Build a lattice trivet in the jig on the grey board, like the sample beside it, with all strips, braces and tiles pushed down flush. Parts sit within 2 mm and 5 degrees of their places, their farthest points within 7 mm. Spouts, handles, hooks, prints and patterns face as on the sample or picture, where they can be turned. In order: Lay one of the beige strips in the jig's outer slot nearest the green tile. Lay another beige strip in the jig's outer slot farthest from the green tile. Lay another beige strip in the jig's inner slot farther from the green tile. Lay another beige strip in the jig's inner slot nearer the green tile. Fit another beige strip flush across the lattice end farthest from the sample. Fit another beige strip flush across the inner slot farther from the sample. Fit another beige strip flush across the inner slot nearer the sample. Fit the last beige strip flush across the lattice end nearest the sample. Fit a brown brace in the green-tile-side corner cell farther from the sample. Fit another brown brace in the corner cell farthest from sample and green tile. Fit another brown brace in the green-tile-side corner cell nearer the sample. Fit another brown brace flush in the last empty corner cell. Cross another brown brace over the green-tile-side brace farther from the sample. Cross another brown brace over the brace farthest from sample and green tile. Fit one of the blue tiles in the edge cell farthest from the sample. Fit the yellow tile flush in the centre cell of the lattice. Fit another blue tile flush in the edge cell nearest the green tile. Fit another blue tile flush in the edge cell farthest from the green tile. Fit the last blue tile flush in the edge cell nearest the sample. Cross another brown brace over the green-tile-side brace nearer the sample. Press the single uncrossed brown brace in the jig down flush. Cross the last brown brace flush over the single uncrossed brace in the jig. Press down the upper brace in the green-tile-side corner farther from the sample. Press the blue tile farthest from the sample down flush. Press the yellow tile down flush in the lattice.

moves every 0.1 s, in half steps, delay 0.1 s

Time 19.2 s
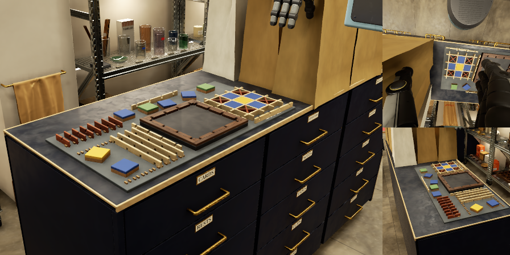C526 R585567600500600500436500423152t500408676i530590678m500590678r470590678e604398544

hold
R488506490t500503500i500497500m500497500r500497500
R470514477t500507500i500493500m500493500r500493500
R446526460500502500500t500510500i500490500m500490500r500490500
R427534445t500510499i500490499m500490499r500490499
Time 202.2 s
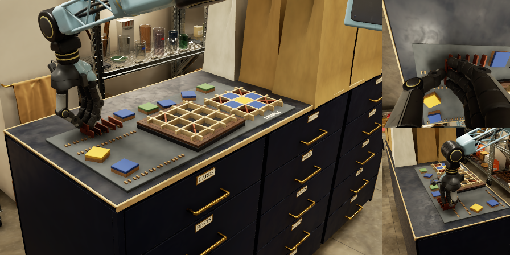C526 R429626533509599508571488569000t500488675i530511678m500510678r470509678e505518455

R616494565495530496500e497482490
R616496565495530496500e496486502
R618498564497532495500e498490505
R618502564497532495500e495492521
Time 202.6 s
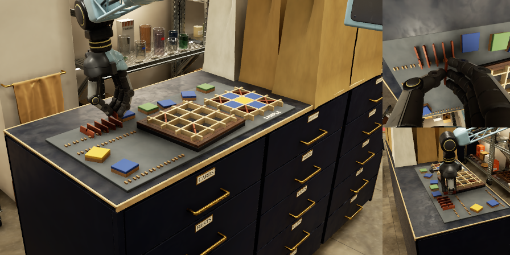C526 R452624545512599502584489553000t500488675i530511678m500510678r470509678e505515454

R618502564495530496500e496494527
R619500565494530496500e496494536
R618500564495530496500e495494543
R615500563495530496500e495494552
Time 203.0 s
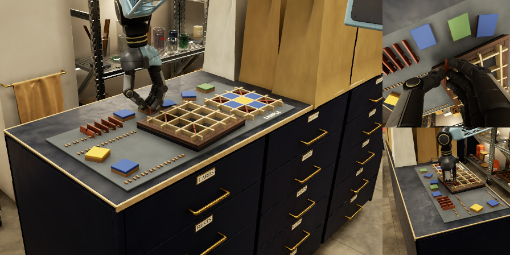C526 R476624557513599496593489534000t500488675i530511678m500510678r470509678e504513460

R608500557495528496500e497498551
R596500552496526497500e498500553
R572506540496518497500e500504540
R548510527497512499500e501508533
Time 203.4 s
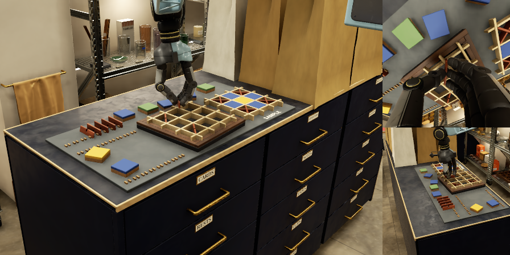C526 R497624568514599491598488516000t500488675i530511678m500510678r470509678e504512470

R524510512
hold
hold
hold
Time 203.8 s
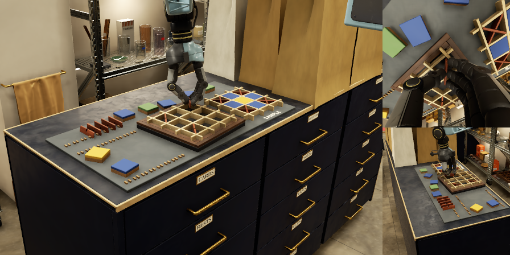C526 R502626571513598489598488513000t500488675i530511678m500510678r470509678e504513472

R500502500
R500504500
R501506497499500503500
R501508497
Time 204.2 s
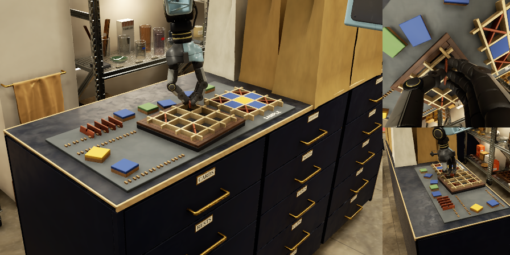C526 R502626571514598489598488513000t500488675i530511678m500510678r470509678e504513472

R502508499
R499506503498500501500
R500502504
R498502505500500500500
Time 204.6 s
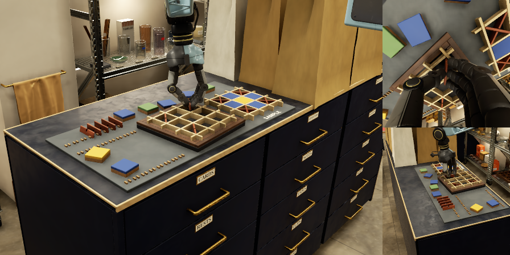C526 R502628571512599488599489513000t500488675i530511678m500510678r470509678e504513473

R500502504504500500500
R500502500510500502500
R500504496513500503500
R500504496514500502500
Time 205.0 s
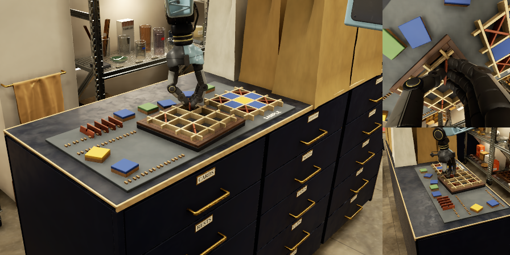C526 R502628571512599493599489512000t500488675i530511678m500510678r470509678e504514469

R500504496514500502500e503512453
R500504496510500502500
R501504497
R500506500
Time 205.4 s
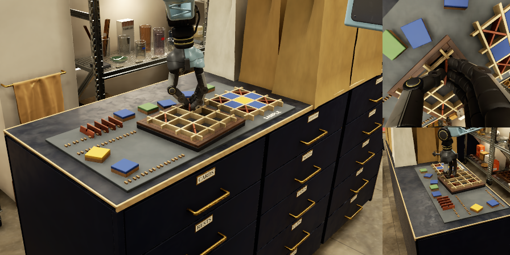C526 R502629571511599501599489511000t500488675i530511678m500510678r470509678e504516464

R500508500
hold
R499508498i500489495
hold
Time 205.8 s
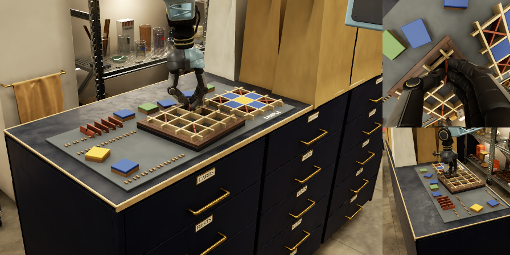C526 R502629571511599501599489511000t500488675i530511678m500510678r470509678e504516464

hold
R501506497t500511495i500494497m500493497r500494497
Rt500501500i500499500m500499500r500499500
R499504498t500499500i500501500m500501500r500501500
R499502498
R500490500t500500499i500501500m500501500r500501500
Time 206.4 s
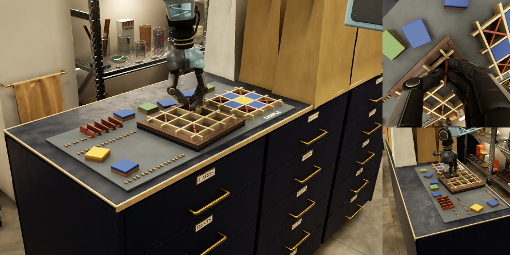C526 R502629570511599501599489511002t500486676i530512678m500511679r470510678e504515464

R502476499t500499500i500501500r500501500e499488489
R499466498500500504500t500496500i500504500m500504500r500504500e497478490
R495468498500500509500t500491500i500508500m500509499r500510500e496474497
R479480499498500514500t500489500i500511500m500512499r500512500e496474502
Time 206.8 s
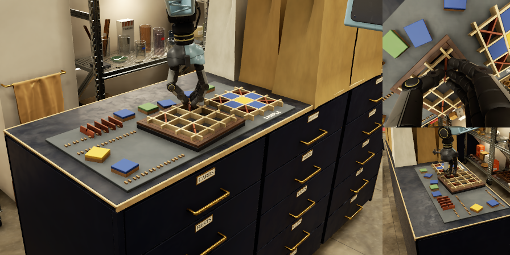C526 R502624570509600501599491512006t500484676i530515678m500513678r470513678e504511462

R470494499497500517500t500487500i500512500m500513500r500513500
R472500498498502519500r500509500
R483500497498502519500
R495502498
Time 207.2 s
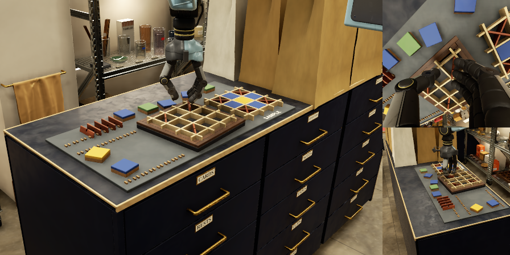C526 R496623570497600500599503511032t500471676i530527678m500527678r470526678e503507464

R500506500
hold
R500506500
R500504500
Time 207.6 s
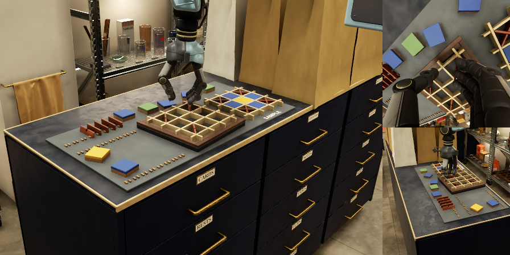C526 R496623570494600499599506511035t500470676i530528678m500528678r470528678e503507464

R500504500
R500504500
R500506500
R500506500
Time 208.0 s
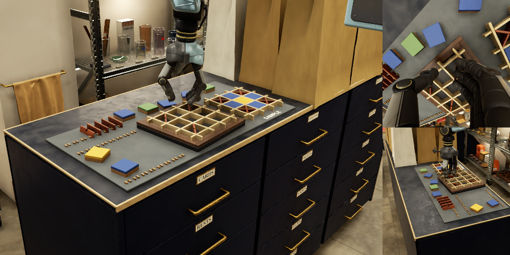C526 R496624570494600499599506511035t500470676i530528678m500528678r470528678e503508465

R500506500
R500510500e502514499
R500514500
R500516500m500501500
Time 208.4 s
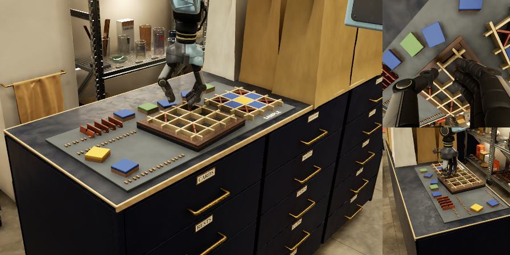C526 R496625570494600499599506511035t500470676i530528678m500528678r470528678e503509464

R500518500499500503500
R500520500i500500501
R500518500m500501501
R500518500r500501501
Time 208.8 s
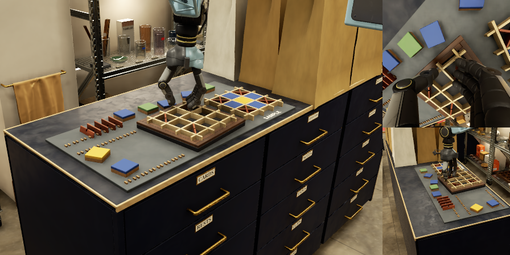C526 R496628570493600499599507511035t500470676i530527678m500528678r470527678e503510465

R500518500i500501501
Ri500502501m500502501r500502501
hold
Rm500503501
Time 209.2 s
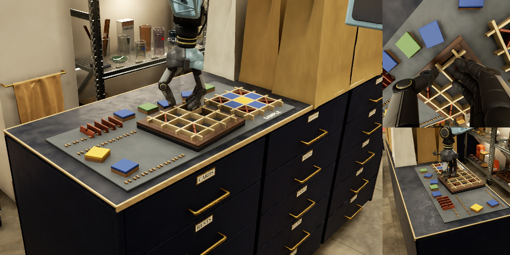C526 R496628570494600499599506511033t500470676i530526677m500526677r470526677e503510465

R497518499i500504502m500504502r500504502
hold
Ri500505502m500505502r500505502
R497514499t500501500i500501501m500501501r500501501
R495496498499498503500t500505500i500496501m500496501r500497501e500500496
R487476493499496503500t500508501i500492501m500492501r500493501e499490489
R454472476500488500500t500511500i500489500m500489500r500489500e500486473
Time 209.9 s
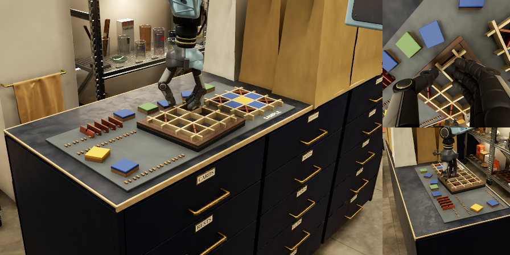C526 R495628569494600499599506511030t500472676i530525678m500525678r470526678e503510464

R422478457502478495500t500510500i500494500m500494500r500494500e502490459
R397494443503470492500t500505500i500494500m500494500r500494500e504506455
R388498438503466492500t500501500i500498500m500499500r500499500e505510457
R385500437503466492500t500505498i500495499m500495499r500496499e505512466
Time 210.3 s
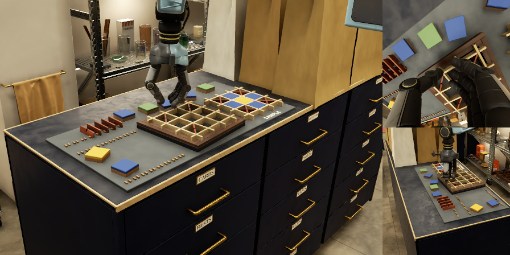C526 R482624562497600499597503524013t500481676i530517679m500517679r470518678e504509458

R387500436503466492500t500502500i500498500m500498500r500498500e506518472
R385500437504466494500t500503499i500497499m500497499r500498499e507522478
R385500437504466494500t500507498i500496499m500496499r500496499e505520488
R387502436505466493500t500500501i500501500m500501500r500499500e504520495
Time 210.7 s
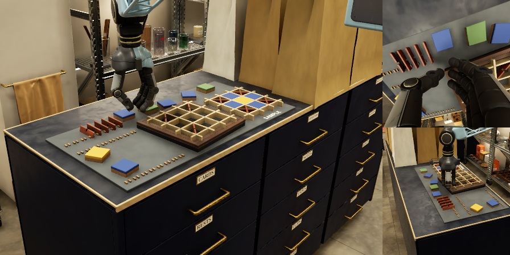C526 R455624548504600502587495550006t500484675i530513678m500514678r470514678e505514452

R388500438506466495500m500501500e501520506
R399506442504470495500e503526514
R415514451504474498500i500501500
R443528468502482499500t500499500
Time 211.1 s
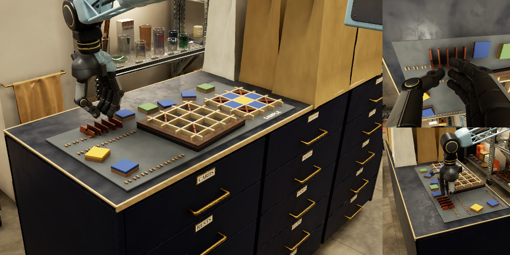C526 R436624537509599507574489566006t500485676i530514678m500514678r470513678e505518453

R469534484502490499500
R489526496501496502500
hold
hold
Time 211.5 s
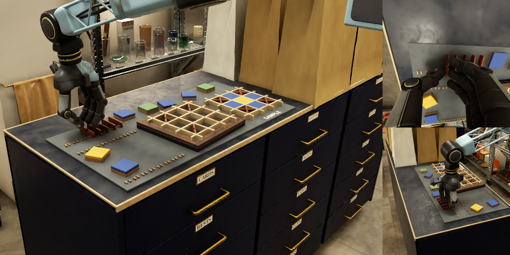C526 R427630533509599509568487572007t500484676i530514678m500514678r470514678e506522458

hold
hold
R502504504
R503506505
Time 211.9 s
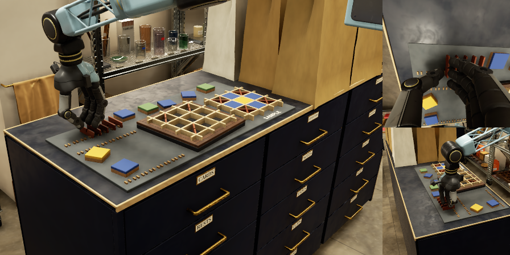C526 R427630533508599509568488572007t500484676i530514678m500514678r470514678e506522458

R502510508
R501512506
R503512505
R502510504
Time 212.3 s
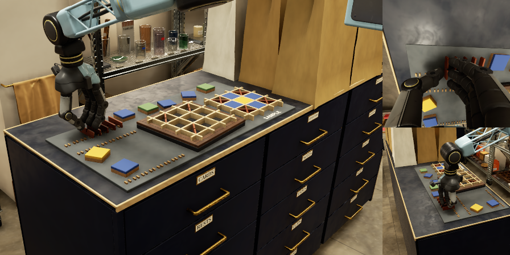C526 R428632534508599509568488573007t500484676i530514678m500514678r470514678e506523459

R500510500
R499512498
R499512498
R499512498
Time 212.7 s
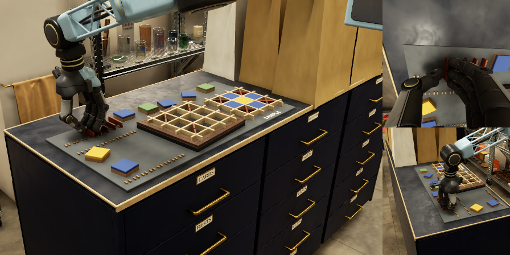C526 R428634534508599509568488572007t500484676i530514678m500514678r470514678e506524460

R499508498
R500504500
hold
hold
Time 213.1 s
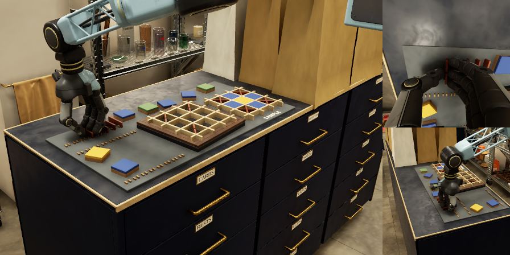C526 R427636534508599509568488572007t500484676i530514678m500514678r470514678e507525461

R500500500
Rt500501500i500499500r500499500
Rt500505500i500496500m500496500r500496500
Ri500495500r500495500
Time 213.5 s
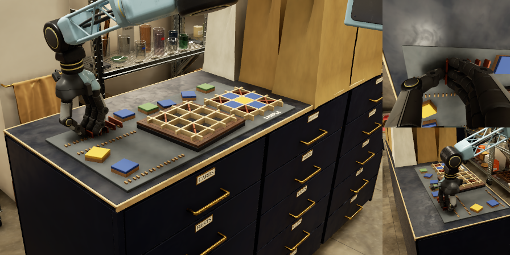C526 R427636534508599509568488572006t500484676i530514678m500514678r470513678e507525461

Rt500505500i500495500m500496500r500495500
Rt500502499i500499500m500499500r500499500
Rt500510495i500495498m500496498r500495498
Rt500518491i500491496m500492496r500491496
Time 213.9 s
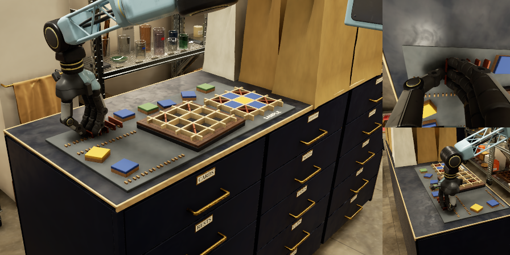C526 R427636534508599509568488572002t500486677i530511679m500511678r470511679e507525461

Rt500522488i500489494m500489495r500488494
Rt500520490i500489495
Rt500520490i500489495
R500498500r500488495
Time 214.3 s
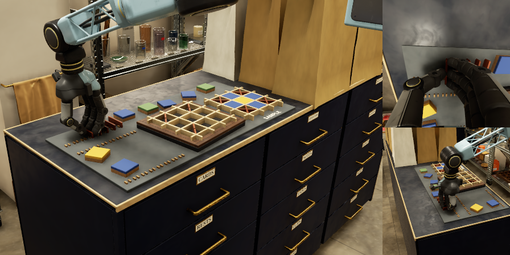C526 R427636534508599509568488572000t500488675i530510678m500510677r470511678e507525461

R500486500e499498494
R502468499e495488487
R518450504500502500500e495472469
R541442510499508498500e496460457
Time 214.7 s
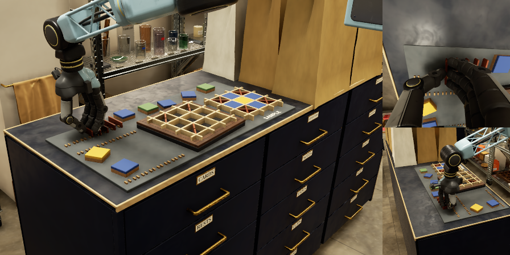C526 R428632534508599509568488573000t500488675i530510678m500510677r470511678e506523457

R576454517496516497500e501462448
R606474523496522497500e500468451
R621492526497526495500e504480455
R625498526497528495500e503486467
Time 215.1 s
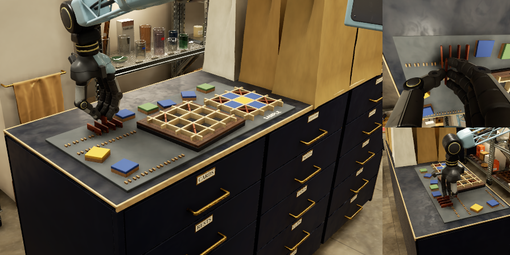C526 R444624537510599506576489564000t500488675i530510678m500510677r470511678e506516447

R626500528497528495500e501486479
R627502530495528496500e501488488
R627500530495526494500e500492496
R629500529495526494500e499496503
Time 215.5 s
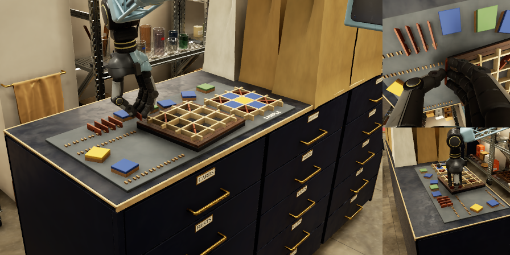C526 R470624542512599501587489549000t500488675i530510678m500510677r470511678e506513443

R626502528495528496500e497494508
R627502530495528496500e496494518
R627502530495528496500e494492523
R626500528495526496500e494496528
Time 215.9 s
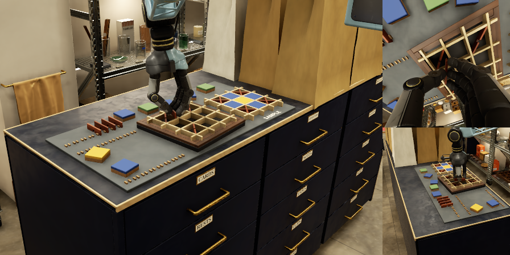C526 R496624547514599495594488532000t500488675i530510678m500510677r470511678e506511446

R616500524496524497500e494498532
R603500522495522498500e494500537
R578506516496518497500e497508533
R554512513498512496500
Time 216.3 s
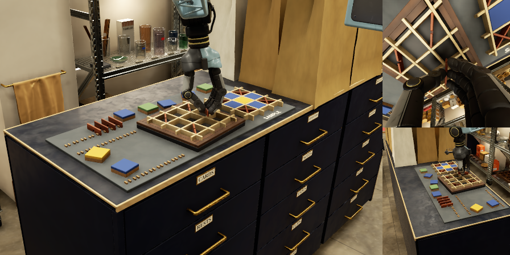C526 R516624551513599491598488517000t500488675i530510678m500510677r470511678e505511451

R528510506
hold
R501500502500500500500
hold
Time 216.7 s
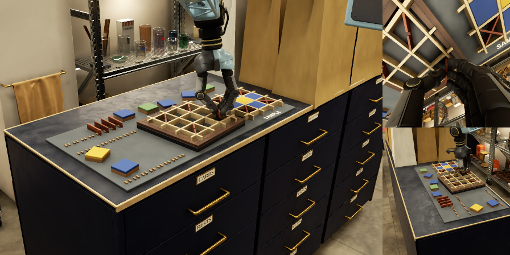C526 R524626553514598489598487512000t500488675i530510678m500510677r470511678e504512455

R500500500
R500504500500502504500
R502508499498504510500
R502510499497504508500t500519491r500487494
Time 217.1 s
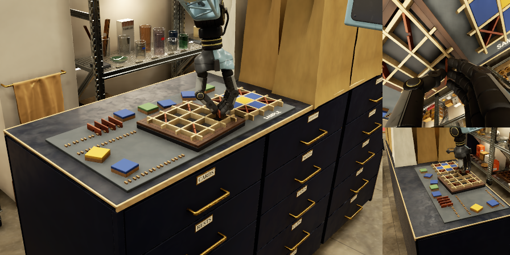C526 R524626553512599489599489511000t500488675i530510678m500510677r470511678e504511456

R503508501497502504500
R499504503498500501500
R499504503
R498504505
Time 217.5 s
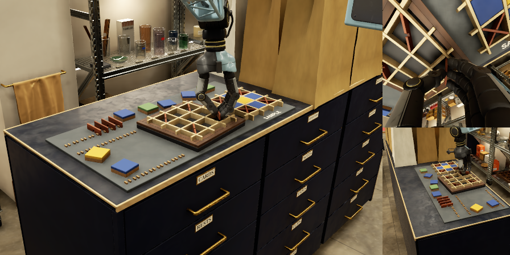C526 R524628553509599487599492510000t500488675i530511678m500510677r470510678e504511457

R500504504503500501500
R499506503507500501500
R501506497513500503500e506514463
R500506496514498502500
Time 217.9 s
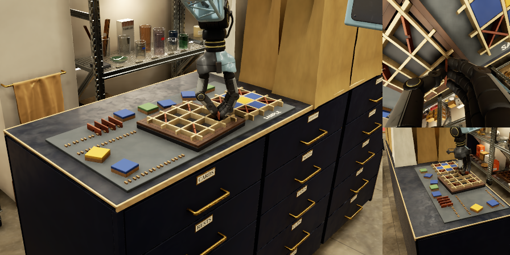C526 R524628554509599490599492510000t500488675i530510677m500510677r470510678e504511456

R500506496516498501500
R500506496512500501500
R501506497
R502508499
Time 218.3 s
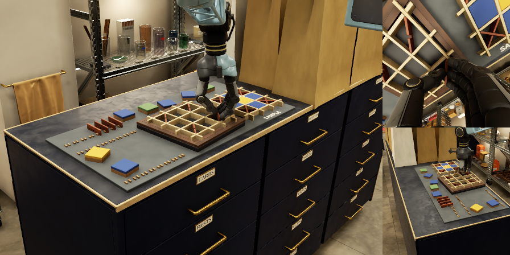C526 R524629553508600500599492509000t500488675i530510677m500510677r470510678e506514447

R502510499
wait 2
R502506499t500512495i500493498m500493498r500492497
R502504499t500502500i500499500m500499500r500499500
Rt500499500i500501500m500501500r500501500
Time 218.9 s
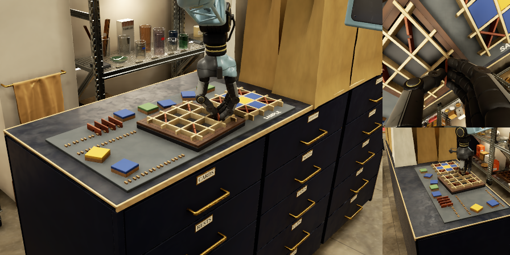C526 R524629553508600500599492509000t500487676i530511678m500511678r470511678e506513447

R502502499
R502490499t500499500i500501500m500501500r500501500e501500497
R500476500t500499499i500502500m500501500r500501500
R498466501499500503500t500497499i500504500m500504500r500504500
R495468498499500507500t500492500i500508500m500508500r500508500
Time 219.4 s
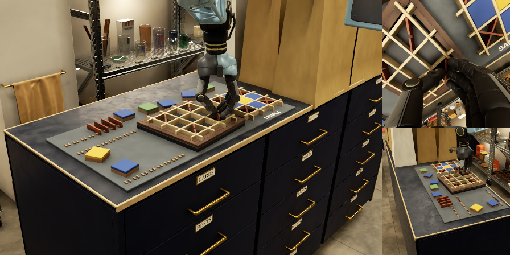C526 R524627553508600500599492509003t500486676i530512678m500512678r470512678e506513447

R483480497499498512500t500489500i500511500m500511500r500511500e497478499
R471492497498498514500t500487500i500512500m500512500r500512500e497484504
R471500497498498514500t500490500m500509500r500509500e497488508
R479502499499498516500e497490513
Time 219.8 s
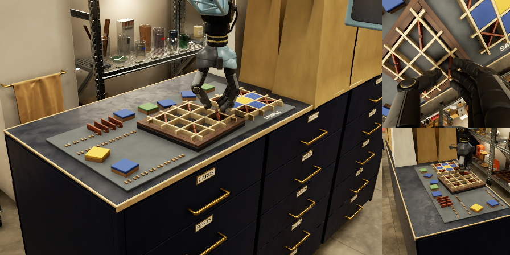C526 R519622552499600500599501510027t500474675i530524678m500524678r470524678e505507447

R491502500499500512500e498496505
R498504501
R500506500i500501500r500501500
R500506500
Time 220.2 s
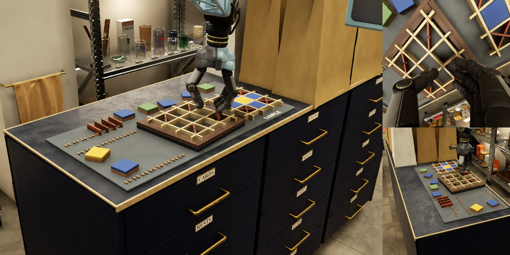C526 R518623552493600499599507510034t500470675i530527678m500527678r470527678e505507448

R500504500
R500504500
R500504500
R500504500
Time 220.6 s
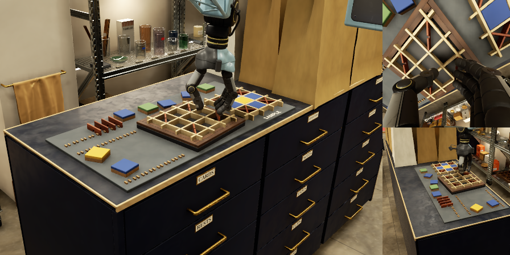C526 R518624552493600499599507510034t500470675i530528678m500527678r470528678e505507449

R500506500
R500508500
R500510500
R500512500i500501501m500501501
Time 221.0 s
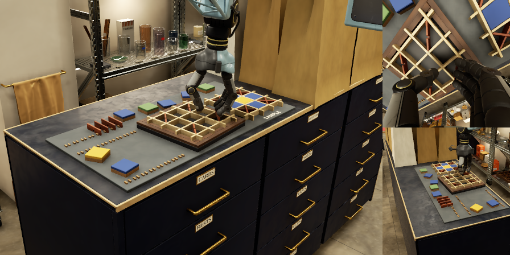C526 R518625552493600499599507510034t500470675i530527677m500527677r470527677e505508449

R500516500i500501501m500502501r500501501
R500516500
R502516499e502514499
R502516499m500502501r500501501e502514499
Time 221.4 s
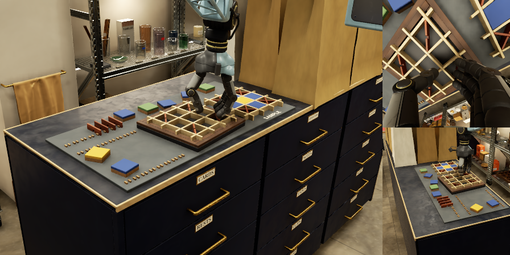C526 R517627552493600499599507511034t500470675i530528678m500527678r470528678e505509449

R502516499i500501501m500502501e502514499
R500516500
R500516500
R500520500i500502501m500503501r500502501
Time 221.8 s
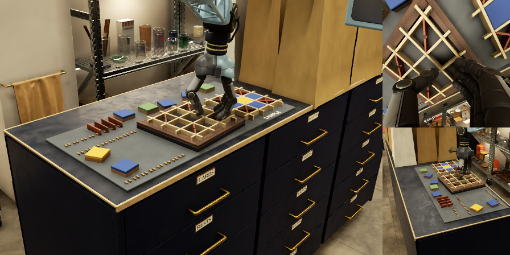C526 R518628552494600499599506510034t500470675i530527678m500527678r470527678e505510449

R500520500
hold
Ri500504502m500505502r500503502
Rr500504502
Rm500506502
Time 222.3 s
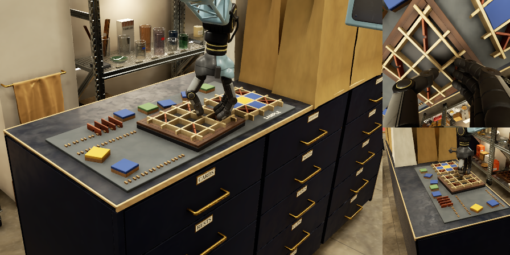C526 R518628552495600499599505510033t500470675i530526677m500526677r470527677e505510449

Ri500505502
R500516500t500501501i500503502m500502502r500501502
R497496499t500504500i500502501m500497501r500497501
R487478497499496503500t500508501m500493501r500493501e499486494
R453472492500490500500t500511500m500489500r500490500e502486481
R420478484501482497500t500511500m500494500r500494500e504492473
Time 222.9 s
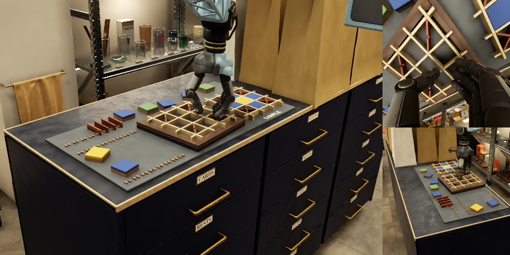C526 R514625552494600499599506513021t500476676i530528678m500521679r470521679e505508448

R391490479502474495500t500506500m500494500r500494500e505494470
R380498480503472492500t500501499i500498499m500498499r500498499e505502475
R375500478503470492500t500505498i500494499m500495499r500495499e505508479
R375498478504470494500t500502500i500498500m500498500r500498500e505518488
